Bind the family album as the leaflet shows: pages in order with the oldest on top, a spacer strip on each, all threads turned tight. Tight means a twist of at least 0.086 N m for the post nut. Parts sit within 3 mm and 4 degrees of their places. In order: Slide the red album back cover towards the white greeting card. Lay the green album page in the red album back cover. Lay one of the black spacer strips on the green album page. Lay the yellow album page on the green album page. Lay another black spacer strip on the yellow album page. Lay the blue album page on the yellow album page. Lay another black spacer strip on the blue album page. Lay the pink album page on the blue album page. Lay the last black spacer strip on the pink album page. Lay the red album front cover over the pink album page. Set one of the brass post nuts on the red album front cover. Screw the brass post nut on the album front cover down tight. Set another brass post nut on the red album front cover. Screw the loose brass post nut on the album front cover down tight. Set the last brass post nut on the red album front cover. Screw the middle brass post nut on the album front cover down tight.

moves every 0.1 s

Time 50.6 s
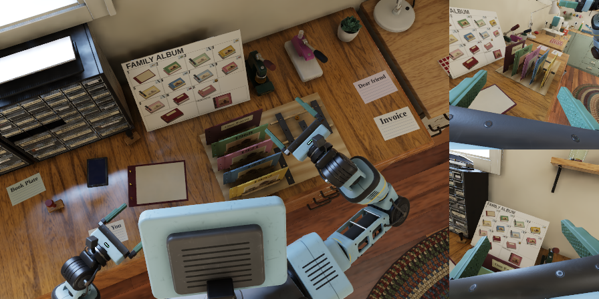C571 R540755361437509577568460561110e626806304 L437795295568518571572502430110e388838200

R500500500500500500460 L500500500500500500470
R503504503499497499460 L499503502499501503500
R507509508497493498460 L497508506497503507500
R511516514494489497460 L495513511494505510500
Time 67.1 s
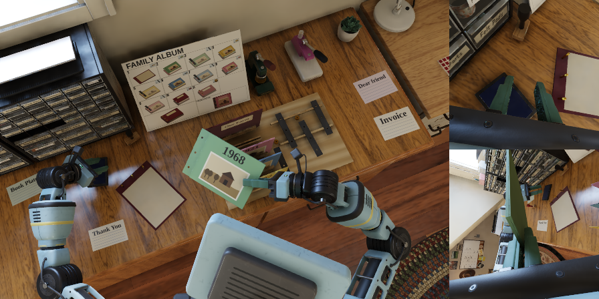C571 R511771316406530515534584543004e620799277 L393838350543579544572500430033e380805250

R446513495485507505500
R447517495486507505500e472500515
R449522495487507505500
R453527495487506504500
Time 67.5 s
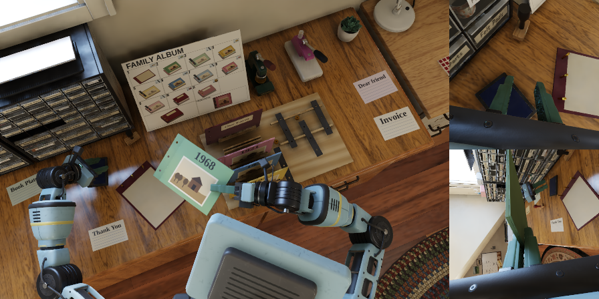C571 R488779314405527518531593521004e608799284 L393838350543579544572500430033e380805250

R455532495487506504500
R458536496489506504500
R461539496490505503500
R464542497490505503500
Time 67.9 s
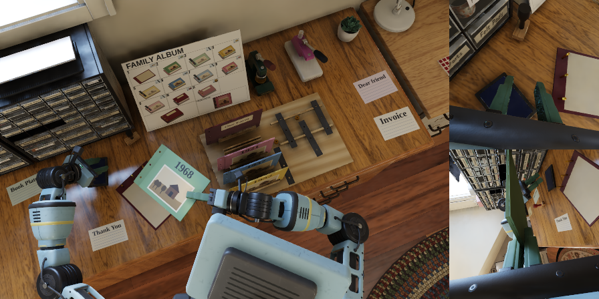C571 R470795312406526521527596503004e594809287 L393838350543579544572500430033e380805250

R466544497491505503500e470535494
R467545496491505503500e471534491
R467545496491504503500e470534488
R468545496492504503500e470534485
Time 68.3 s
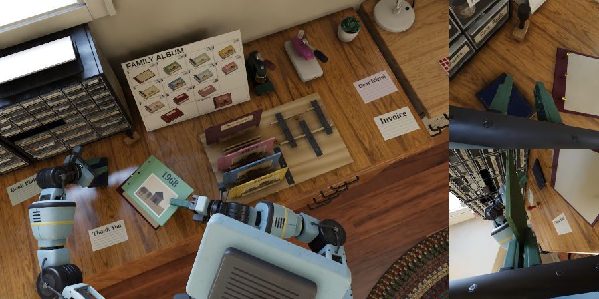C571 R456814311406524524522597488004e581824283 L393838350543579544572500430033e380805250

R471545496493504502500e473532483
R481539497495503502500
R492531499
R499518500
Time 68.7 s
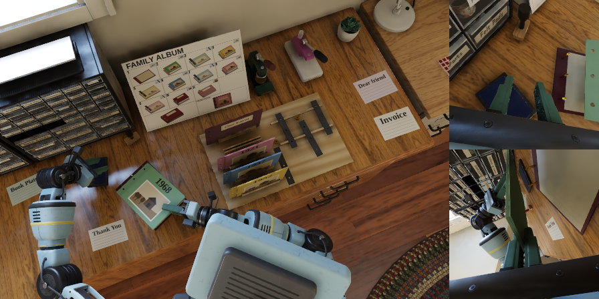C571 R449829310406524525519596481004e573835277 L393838350543579544572500430033e380805250

R500506500
hold
hold
R493504500500503499500
R488508501501505499500
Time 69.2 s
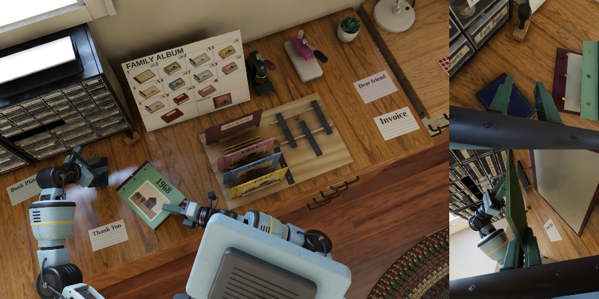C571 R448830310407524527520596481004e571837275 L393838350543579544572500430033e380805250

R490507500501504499500
hold
hold
hold
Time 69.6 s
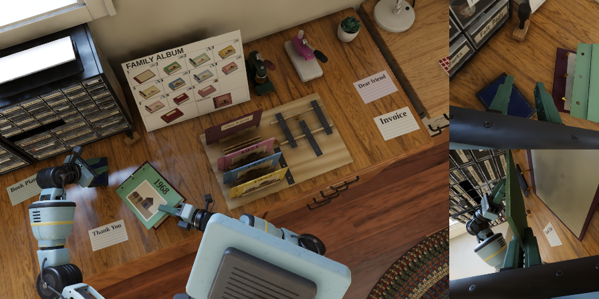C571 R446832310408525530520596481004e568839273 L393838350543579544572500430033e380805250

R499502508499498501500e503490508
R498504515499496502500e504482514
R498506515499497502500e503484512
R499508509e501493506
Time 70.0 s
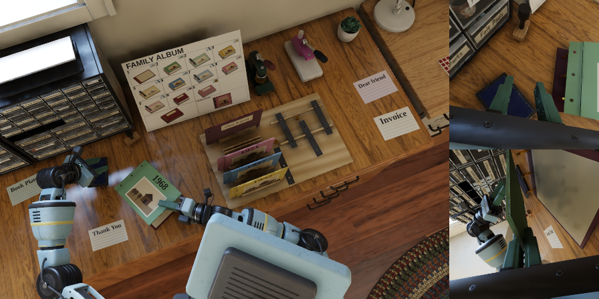C571 R445834315407524526519596480004e569834277 L393838350543579544572500430033e380805250

Re500498502
R500502501
hold
hold
